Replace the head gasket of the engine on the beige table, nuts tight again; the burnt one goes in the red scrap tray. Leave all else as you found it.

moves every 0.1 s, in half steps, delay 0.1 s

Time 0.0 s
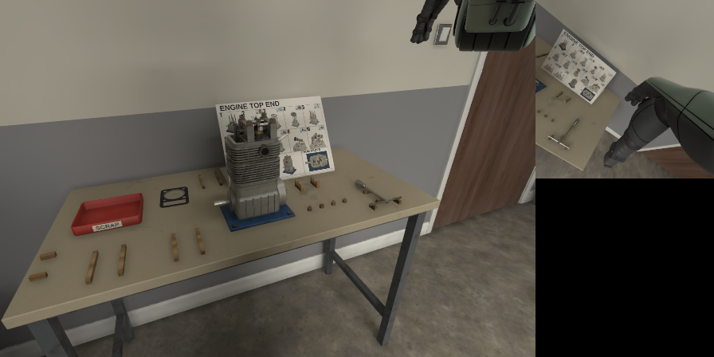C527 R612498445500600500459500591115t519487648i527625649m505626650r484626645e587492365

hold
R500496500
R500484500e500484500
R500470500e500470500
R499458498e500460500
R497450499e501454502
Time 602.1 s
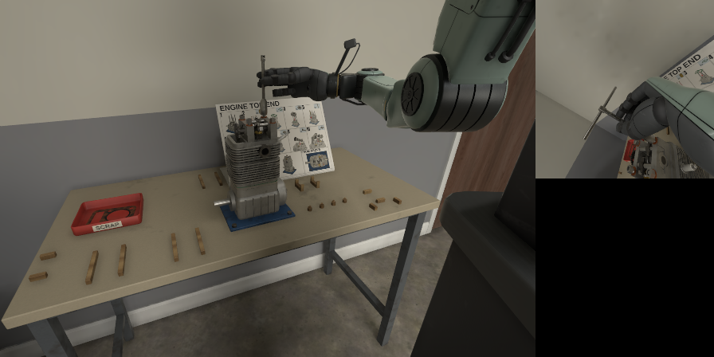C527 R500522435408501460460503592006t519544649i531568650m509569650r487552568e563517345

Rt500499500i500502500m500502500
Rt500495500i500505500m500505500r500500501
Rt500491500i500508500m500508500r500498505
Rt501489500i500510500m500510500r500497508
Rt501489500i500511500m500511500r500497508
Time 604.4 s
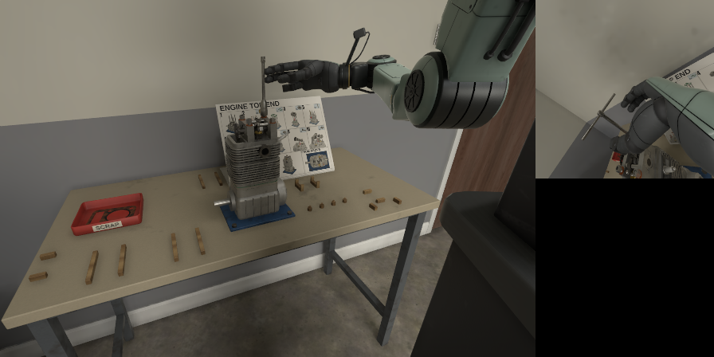C527 R509520439409516462462499592070t519512649i531600650m509601650r487549579e565517347

R498446496536504454500
R492442492539504450500
R490440493540504447500
R483448490542504447500
R474458485542506447500
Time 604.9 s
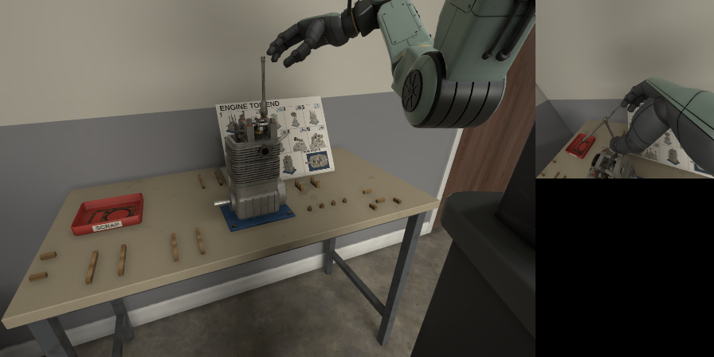C527 R510508439427565481462483591070t519512649i531600650m509601650r487549579e564517347

R465470480541506449500
R461478480538504453500
R463486479535504456500
R465496480535504456500
R471510484530504463500
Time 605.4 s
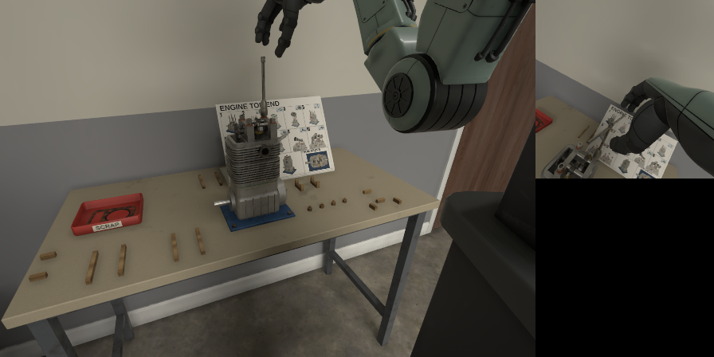C527 R503501436466593516455469584070t519512649i531600650m509601650r487549579e556517344

R485526491515502480500
R497532497
R501520502
hold
hold
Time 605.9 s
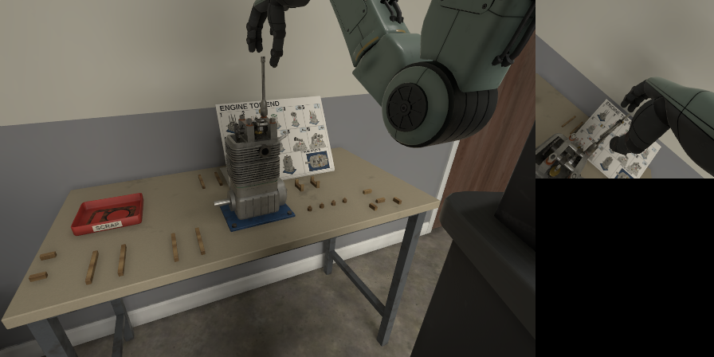C527 R500506434483594529451466580070t519512649i531600650m509601650r487549579e555519336

hold
hold
R483500490
R462500484
R446500495
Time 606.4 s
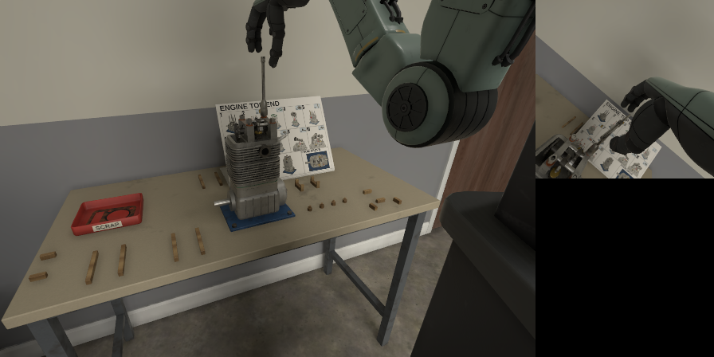C527 R499506434482594529451466580070t519512649i531600650m509601650r487549579e554519336

R435500515
R440500542
R456500565
R492500576
R526500574
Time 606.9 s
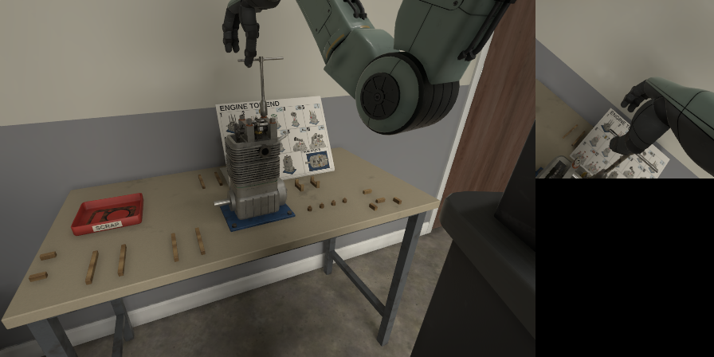C527 R483506441483594529451467580070t519511649i531600650m509601650r487549579e547516345

R557500551t500501500
R577498521
R575500482
R562500451
R531500430
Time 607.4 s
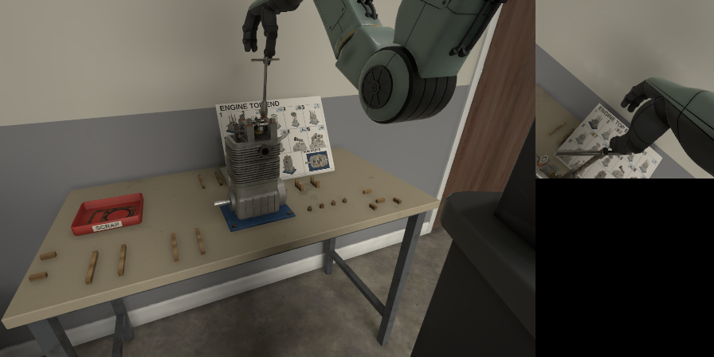C527 R496506451482594529451466580069t520512649i531600650m509601650r487549579e551515348

R495500424
R459502437
R432502460
R422502497t501499499
R429502531
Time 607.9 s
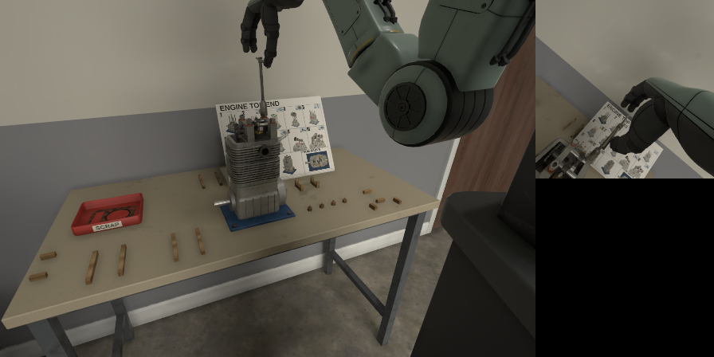C527 R494506433482594529451466580069t519512649i531600650m509601650r487549579e553519337

R454500559t501499500
R484500574
R525500572
R555498557t500501500
R576498524
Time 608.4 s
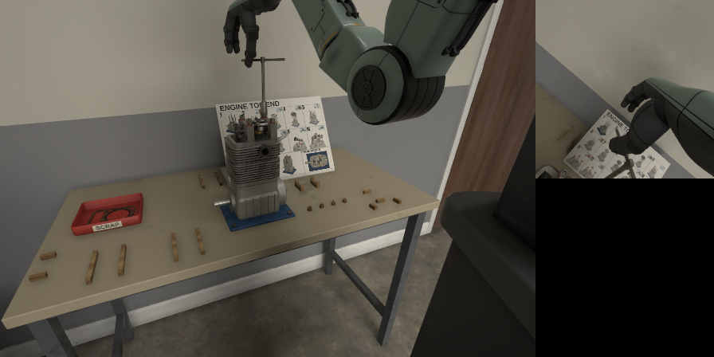C527 R485507448483594528450467580071t520510649i531600650m509601650r487549579e546514349

R578498490t499502500
R561500454
R535502430
R498502425
R461500432t500499500
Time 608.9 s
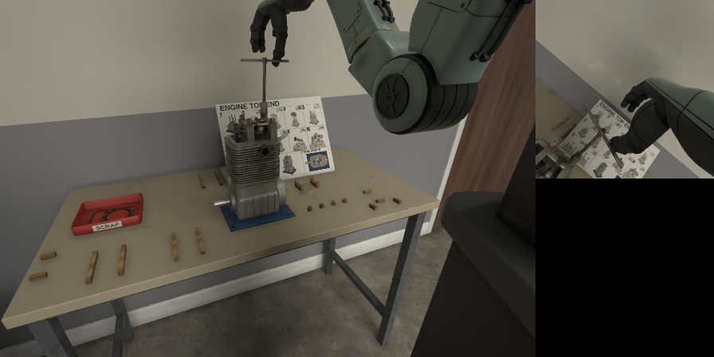C527 R502507443482594529451466580069t519513649i531600650m509601650r487549579e554518342

R434500459
R422502492
R430502530t500499500
R449502557
R484500573
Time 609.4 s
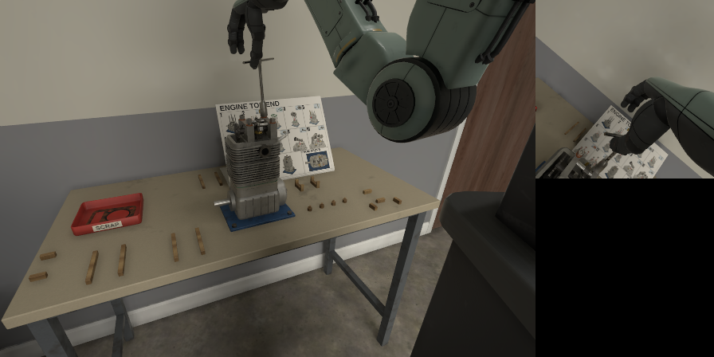C527 R486507436483594529451466580070t519511648i531600650m509601650r487549579e549517341

R519498574
R553498557t500500501
R576498528
R577500491t500501500
R564500457
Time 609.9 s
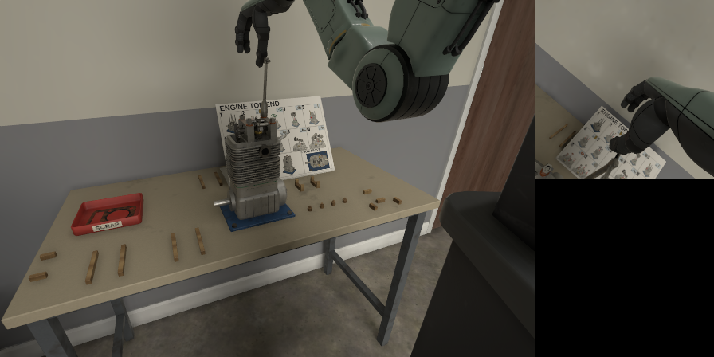C527 R493507452482594529451466580070t519511649i531600650m509601650r487549579e549515350

R534500433
R501502423
R464502433t500499500
R435500452501494497500
R415500480508468494500
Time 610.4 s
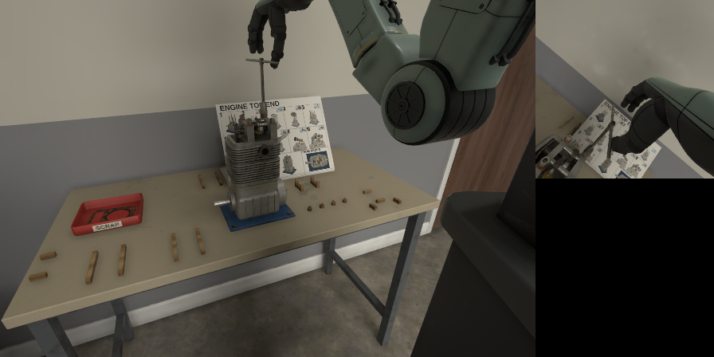C527 R499507436482594530451465580069t519512649i531600650m509601650r487549579e554519337

R409500507517440488500
R434500529519432488500t501500500
R464500542518436490500
R488500538518436492500
R506500524518436492500t500502500
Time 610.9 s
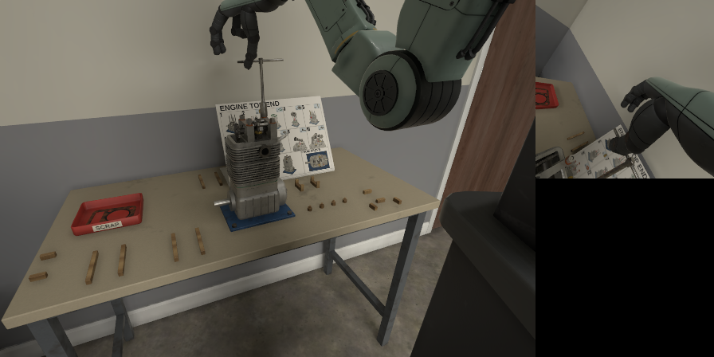C527 R479507438477592532417464542071t520510649i531600650m509601650r487549579e549515348

R511500510515454494500t499502500
R506500504505480498500
hold
hold
R499496498500500500500t499500500
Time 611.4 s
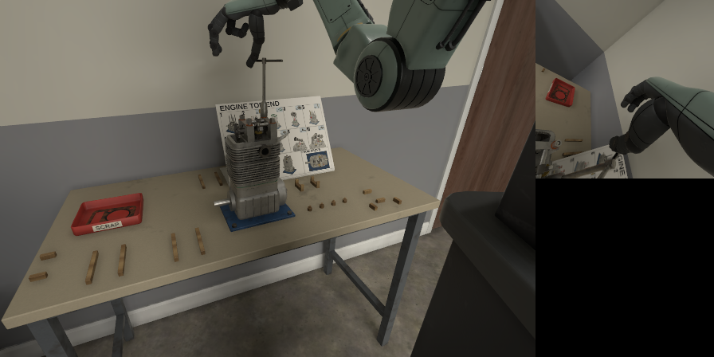C527 R480507441470590533406466508069t520512649i531600650m509601650r487549579e550512357

R489486485
R483474470
R498468470
R527468477501498497500
R579482481505492482500
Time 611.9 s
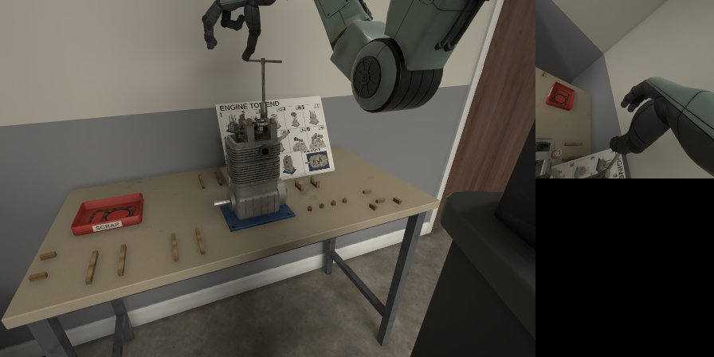C527 R478502436470590533406466508069t519512649i531600650m509601650r487549579e549512356

R616504482509486470500
R586520487510484467500
R534528492508488473500
R505534496504494483500
R497536497
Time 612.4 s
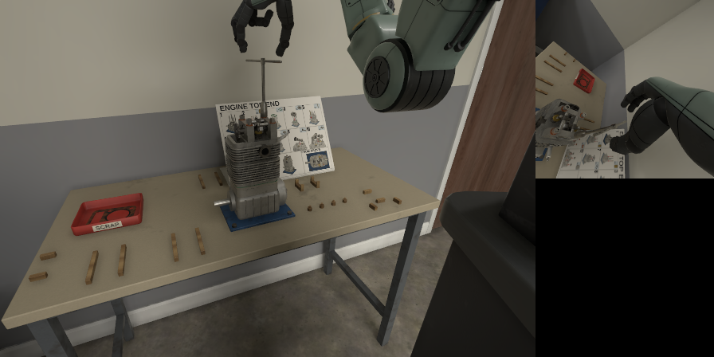C527 R498503432486591538401486496069t519512649i531600650m509601650r487549579e552513356

R497530499499498498500
R503522501
hold
R502502499
hold
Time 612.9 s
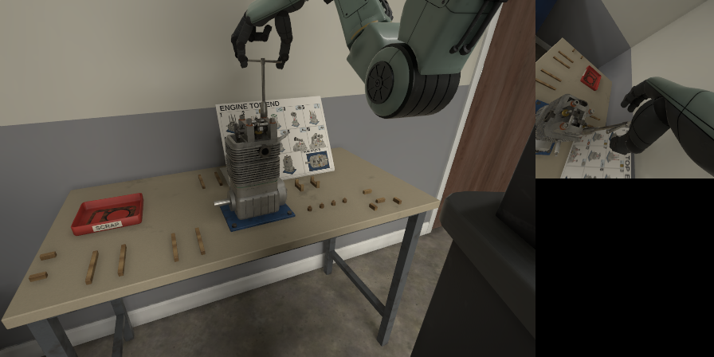C527 R498511432488592538401489495069t519512649i531600650m509601650r487549579e553514353

hold
R497498503481528502500t500501500i500498500m500498500
R495494509462554503500t500505500i500495500m500495500
R496494511458560508500t500508500i500492500m500492500
R496496511458564514500t500511500i500490500m500490500
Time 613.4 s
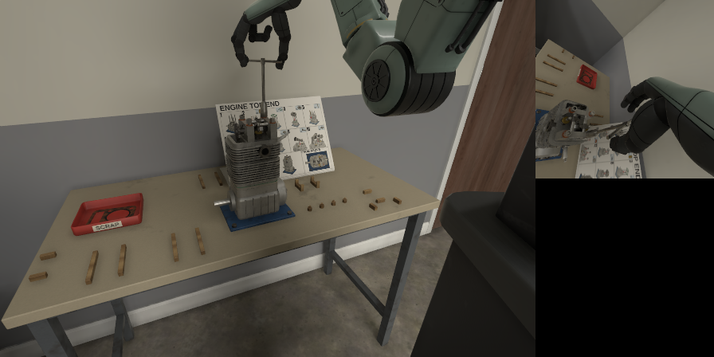C527 R498510432494596526402489517066t519513649i531598650m509599650r487549579e551513355

R496498506471566513500t500511500i500489500m500489500
R496498502486570508500t500510500i500489500m500489500
R497498499497572503500t500510500i500489500m500489500
R497498499503572501500t501500500i500499500m499500500
R496500502502572499500t502512496i499496498m499496497r500500498
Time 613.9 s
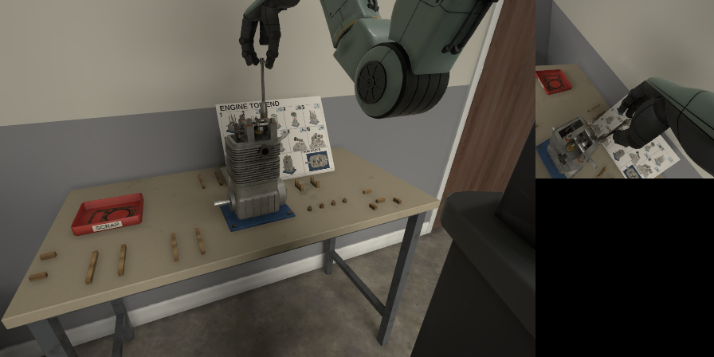C527 R497510433493600507435490575035t519528649i531582650m509582650r487549579e549514352

R495500504502572499500t503525492i498491496m499491495r500500496
R497500503501574502500t503532489i498486496m499486495
R499500503500572504500t502521492r500500497
R503498501503568516500t501513495i499489497m500486496r500500497
R506498499507564532500t500510497i499489497m500486496r500500497
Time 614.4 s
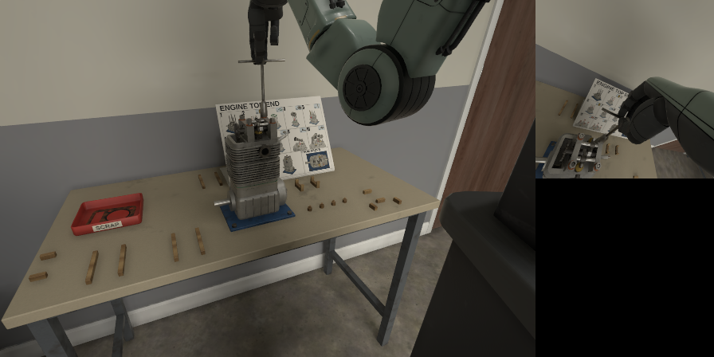C527 R497510434497599510499490600001t522552642i529571647m507574646r487549575e541514347

R510500498511560539500t500509498m500486496r500500497
R509502496515558539500t499508498i500494499m500491497r500501497
R507504495520556535500t498505500i501500502m500494499r500501497
R504506494524554529500t497499501i502506504m500497500r500501497
R501508493525554528500t497495502i501506503m499498500r500501497
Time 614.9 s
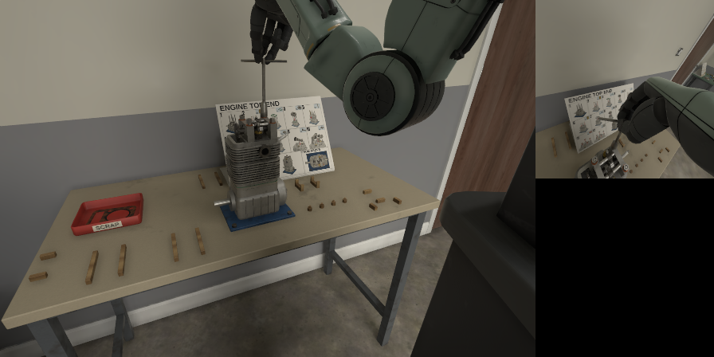C527 R498509434474591531558489581000t522549645i529562646m508571648r487550570e542516340

R499508494520540520500t498493502i501505502m499498500
Rt499493502i500503501m500499500r500501499
Rt500495501i500503500r500500501
R501502502500500500500t501499500i500500501m500497499r500500503
Rt501501500m500498500r500499504
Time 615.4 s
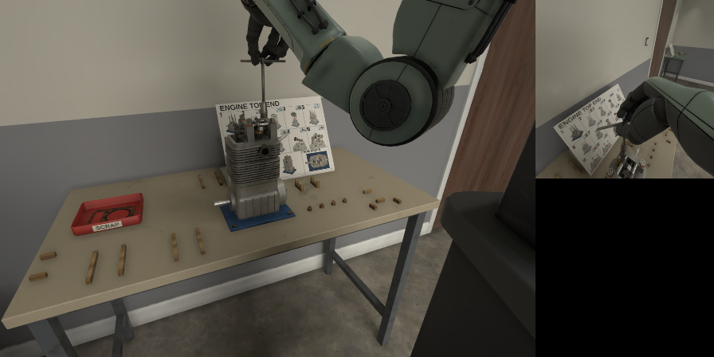C527 R498509434472582551579490560012t519540648i530570649m508572649r487551568e543517336

Rt501501500m500499500r500499505
Rt501500501
R500494500497496497500i500501500r500500501
R501482502493490494500t500500499i500501500r500501497
R500472504489480490500t500500499m500501500
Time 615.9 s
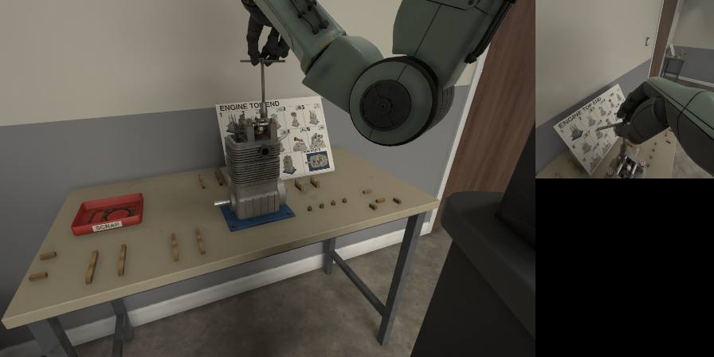C527 R498509434472582550579489560012t519539648i530569650m508571649r487550573e543517336

R498466505483468486500t499499500i500501500
R496472506479458477500t500495501i500506500m500505500r500499503
R496486506479448468500t500491501i500510500m500508500r500498506
R493496505480442465500t500489500i500512500m500511500r500499506
R493498503483440462500t500488500i500512500m500512500r500499505
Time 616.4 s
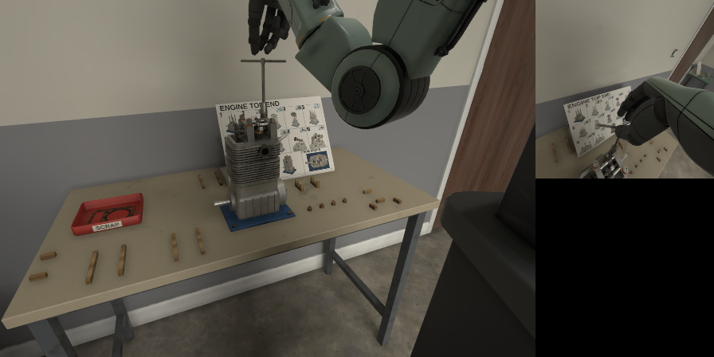C527 R497503434475592530556489582018t519537648i530573650m508574649r487550572e539514345

R492500501488438457500t500488500i500512500m500512500r500500503
R493500499493436464500t500488500i501511500m500511500r500500502
R498500496498432481500t500488500i501511500m500511500
R503500497500428496500t500490500i500510500m500510500r500500501
R505500496500430500500
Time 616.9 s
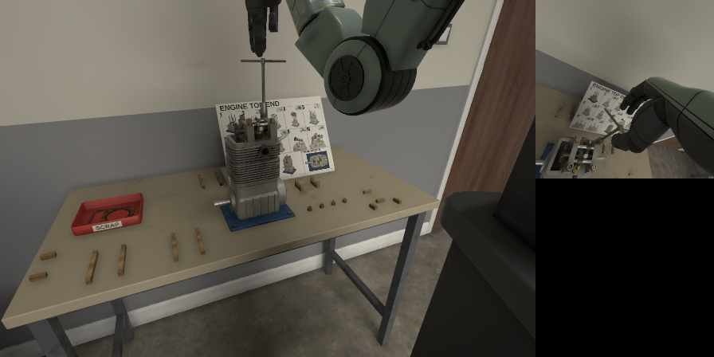C527 R496503434499600510488490599059t519516648i531594650m508594649r487549579e539512352

R505500496501430502500t500498500
R504500498499430503500
R504500498499430503500
R504500498503428501500
R505502496515430494500
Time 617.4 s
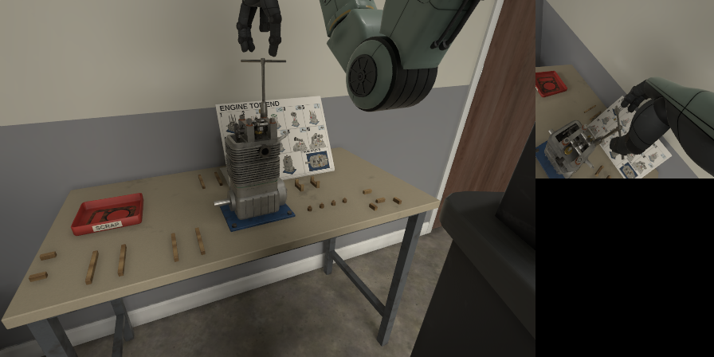C527 R497503433494599508428490569071t519511648i530601650m508601649r487549580e547512357

R505504491529432485500
R504504489538436488500
R504504489542438492500
R507506490544438496500
R508506494543440503500
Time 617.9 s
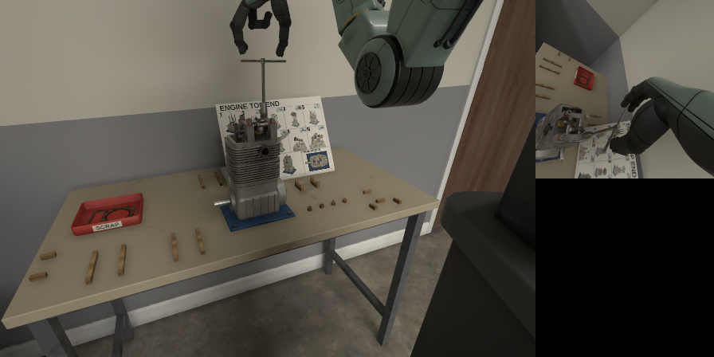C527 R498503432492594532401489507071t519511648i530601650m508601649r487549580e551512358

R512508497541440508500
R511510500535446511500
R507516501524462509500
R504522500511478504500
R500526500503492501500
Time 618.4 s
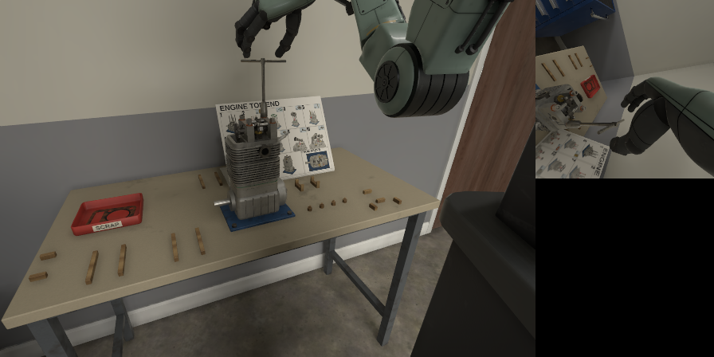C527 R499505432463577552412489454071t519511648i530601650m508601649r487549580e557514353

R500526500
R500522500500500500500
R502514499
hold
hold
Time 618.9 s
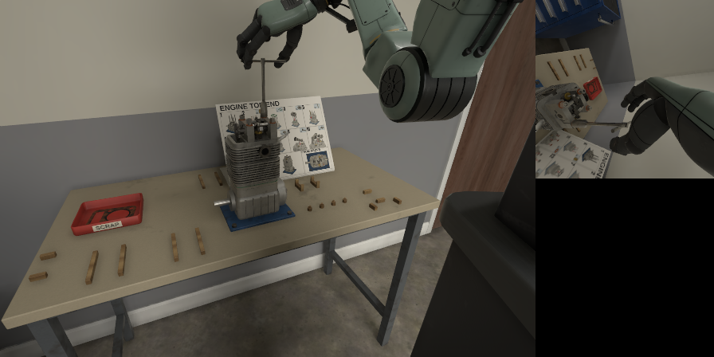C527 R499511432461576552414490450071t519511648i530601650m508601649r487549580e557515351

hold
R494496501484526494500
R490494502468550488500
R487492501462558488500
R488492503460560493500
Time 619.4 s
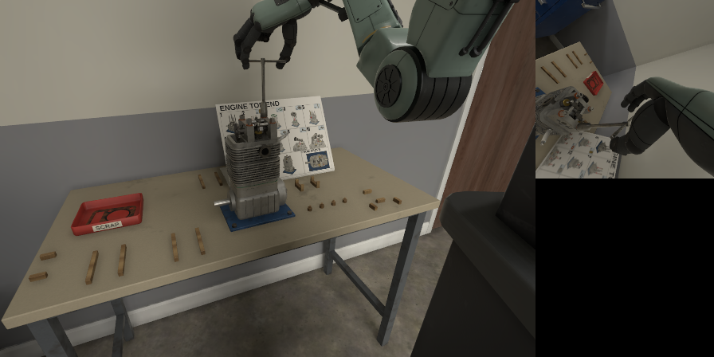C527 R499511432478586546404489475071t519511648i530601650m508601649r487549580e556515351

R492494506457560497500
R495494509456560504500t501501500
R497494508458562509500
R496496506464564513500m500500501
R498498505473564514500
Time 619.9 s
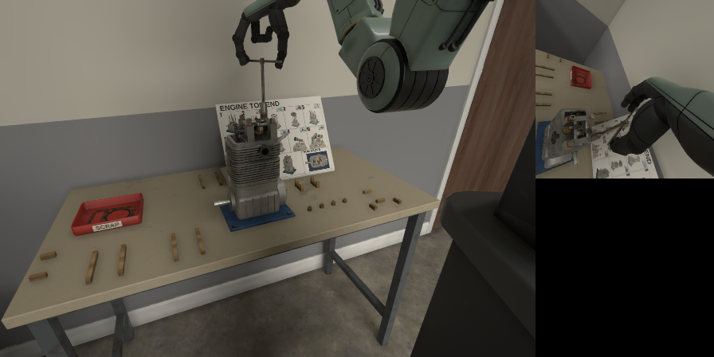C527 R497510433494599514408489537071t518511648i530601650m509601649r487549580e551513356

R499498503486564508500t502501501m499499501
R496498500495564502500t503501501m499498500
R496500500500562500500
R497500499502560499500t504501500
R496500500502558499500t504507500i500497500m499496499r500500499
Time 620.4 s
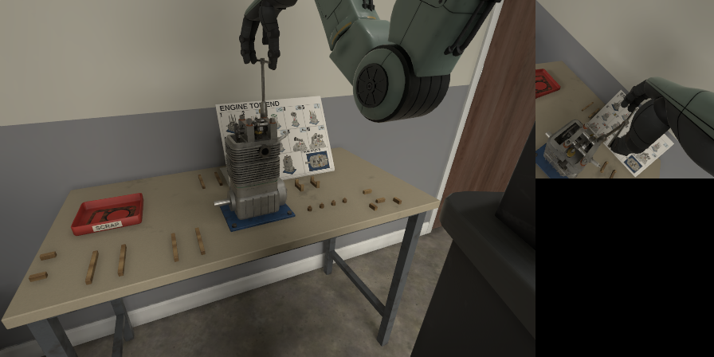C527 R497510433494599508446490584072t516510649i530601650m509602650r487549580e548514350

R496500500502556499500t504514500i500494500m499493499r500500496
R497500499499552498500t505519498i500491499m499490498
R498500501499552498500t506515499i500495500m499491499r500500496
R499500503500550504500t506508500i500500499m499494499r500500497
R499500503500544511500t507502501i500504501m499496500r500500497
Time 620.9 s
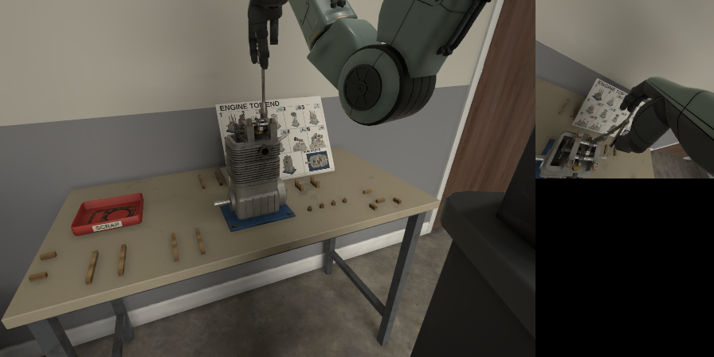C527 R497510434498599510493490599059t512519648i530593650m510601650r487549575e542514347

R501500502499528507500t508500501i500504500m498497500r500500497
Rt509500501i500504501r500501497
R500502500500506500500t509499501m498498500
Rt509499501i500502500r500501501
Rt509499501r500500503
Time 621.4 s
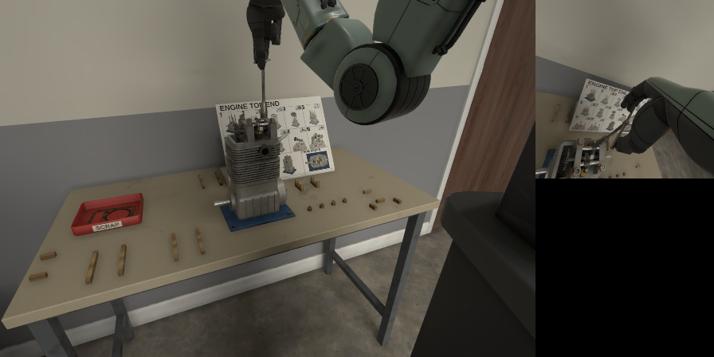C527 R497510434495599512508489599066t510515648i530599650m511601650r487550571e540514347

R500502500497502499500t509505500i500494499m498493499r500499504
R499502498498482495500t509516499i500489499m497487499
R498500496500460489500t510529496i499483498m497481497r500500499
R499482498501468493500t509538491i499482497m498478495r500501497
R504466500499490503500t508534491i499483497m499480495
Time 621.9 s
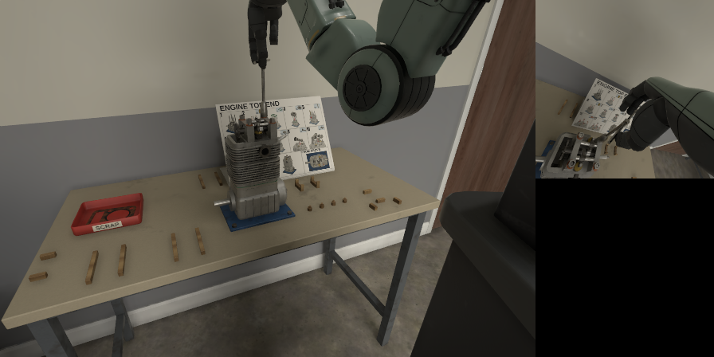C527 R496510434498599510491490599046t514525648i530588649m509592649r487549574e542514347

R519470505496500521500t508528491i499487497m499482495r500501497
R540484507492502541500t505515495i499489498m499487497r500501497
R553494505489500550500t498476509i502510504m500509505r500499503
R548498505492500543500t498477510i502508504m501509506r500498510
R525500502497500523500t498482508
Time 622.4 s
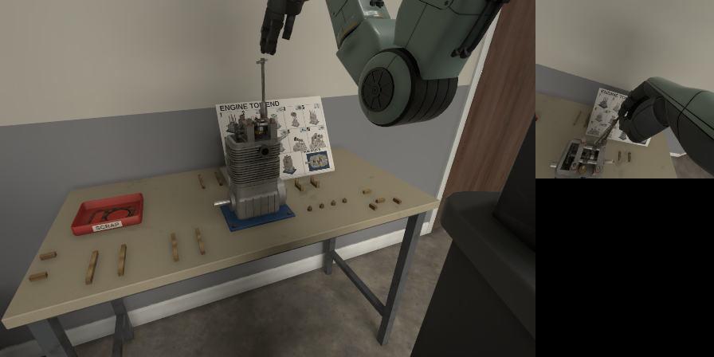C527 R504504435469595505488491599009t520547645i530575648m508575647r487550572e550515348

Rt501509498i499495499m500494499r500500503
Rt500499500i500499500m500499500r500500501
Rt500497500i500498500m500498500
R500500500501500497500
R493498499501500488500m500500501
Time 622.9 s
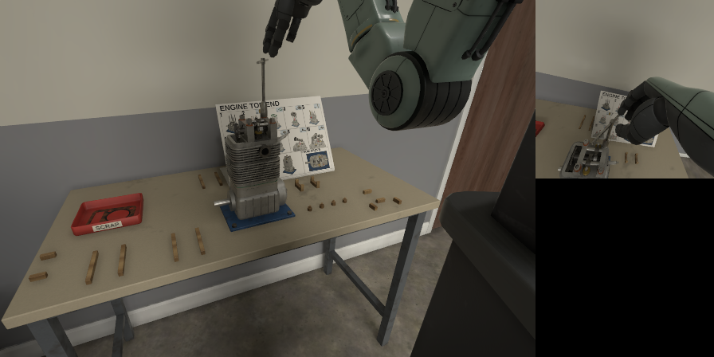C527 R505504435464593504488491599019t519538648i531576650m508576649r487548579e553516346

R489498500503502486500
R508502503498502510500
R535508504493498538500
R553510505492498552500
R550516504492498556500
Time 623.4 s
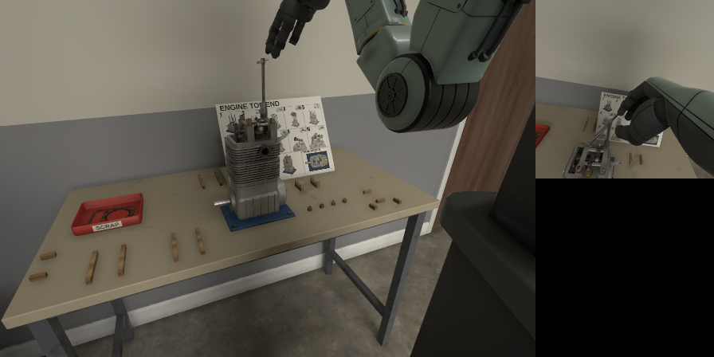C527 R506505435457590502489492599020t519537648i531575650m508576650r487548579e555517345

R536526502490498557500
R520536502490500557500
R510544502491500559500
R507550501491498559500
R507550501491500559500
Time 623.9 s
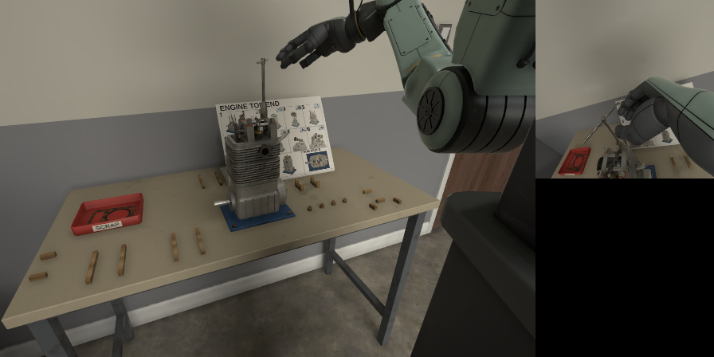C527 R513512436414550493490496599020t519537648i531575650m508576650r487548579e563520331

R504550500490500557500
R498548501490500552500
R482540499492500541500
R466528497495500528500
R456516495497500514500
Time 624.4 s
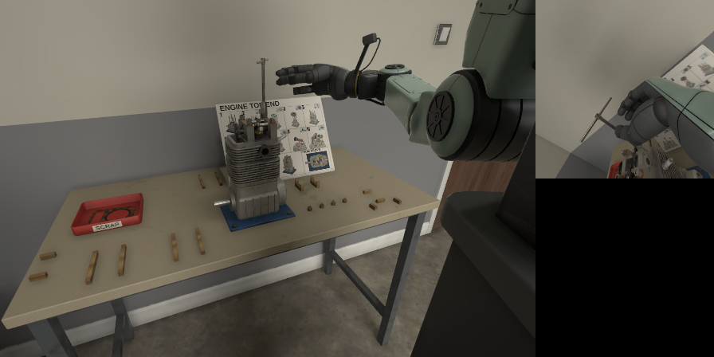C527 R511522436401504490490500599020t519537648i531575650m508576650r487548579e564521326

R451510493
R458506494
R468502497
R484500498
R496500500
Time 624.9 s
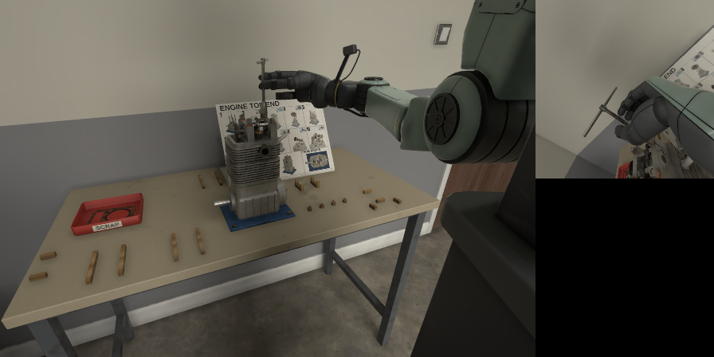C527 R500524434401500490490500599020t519537648i531575650m508576650r487548579e563521325

hold
hold
R502500499t500502500i500498500m500497500
R504500498t500504500i500496500m500495500
Ri500496500m500495500
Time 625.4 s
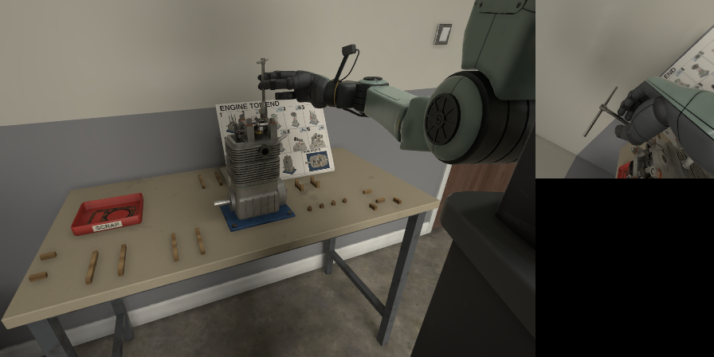C527 R500524434400501490490500600018t520537648i531574650m508575650r487548579e562521325

Rt500504500i500496500m500494500
Rt500503500i500496500m500494500
Rt500503500i500496500m500494499
Rt500503500i500495500m500494499
Rt500499500i500495500m500500499
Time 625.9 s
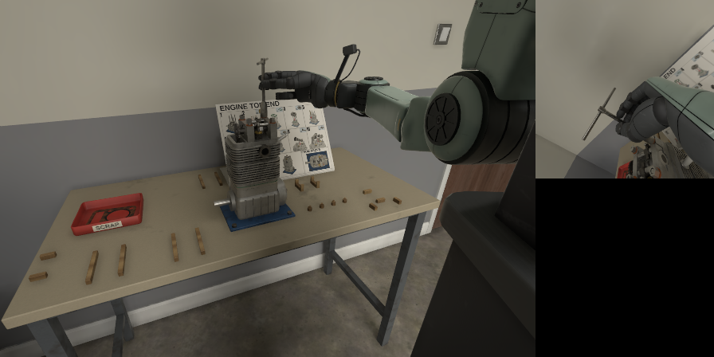C527 R500524434400501490490500600007t520542649i531568650m508567650r487548579e563521324

Ri500495500
Rt500503499i500500499m499498499
Rt500508498i499499499m499495499r500500498
Rt501510498r500500496
Rt501508498
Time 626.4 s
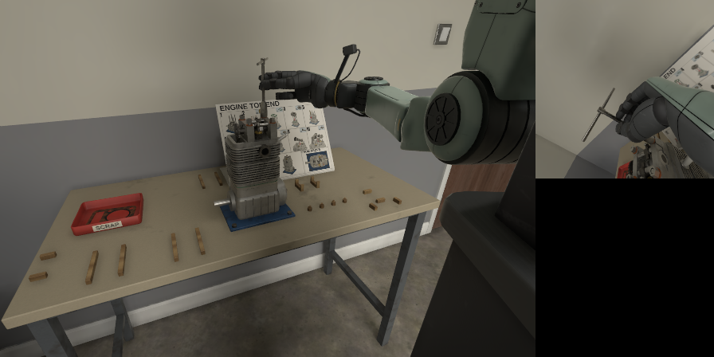C527 R500524434401501490490500600005t520542649i531566650m508566650r487548579e563521324

Ri500497499r500500496
Rt500506498m500495498r500500497
Rr500500497
Rr500501497
hold
hold
